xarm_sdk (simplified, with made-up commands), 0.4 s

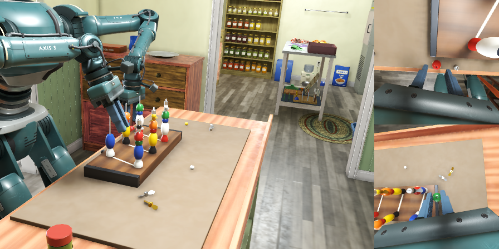R 478 -202 189, 42 7 -90, 17 -98 0, 20. L 321 186 62, 0 0 -100, -17 -99 0, 43. Base. Camera 877 -997 508, -26 91 -33, 95 29 6
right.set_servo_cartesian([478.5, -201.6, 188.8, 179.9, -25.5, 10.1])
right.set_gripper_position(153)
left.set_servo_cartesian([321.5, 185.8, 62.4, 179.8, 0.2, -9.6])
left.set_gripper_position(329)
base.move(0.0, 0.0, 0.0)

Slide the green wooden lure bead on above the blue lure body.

right.set_servo_cartesian([419.8, -137.2, 222.1, 179.9, -25.4, 10.1])
right.set_gripper_position(0)
left.set_servo_cartesian([321.5, 186.1, 57.5, 179.9, 0.0, -9.6])
